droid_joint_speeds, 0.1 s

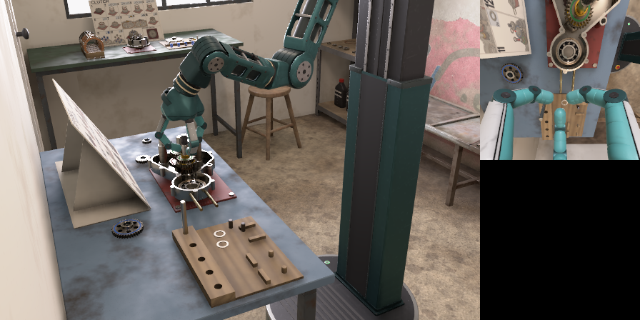R joints -14 23 92 -27 -86 -140, 540 65 969, -1 -1 -100, -86 52 1, 23, tips 0 -20 137, 17 10 136, -17 10 136. Torso joints 789. Base. Camera 875 1088 1451, -38 -82 -43, -90 43 -3

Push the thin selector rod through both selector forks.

[-0.38, 0.52, -0.91, -0.19, 0.16, 0.50, 0.84, 0.000, 0.000, 0.000, 0.000, 0.000, 0.000, 0.000, 0.000, 0.000, 0.000, 0.000, 0.000, 0.00]
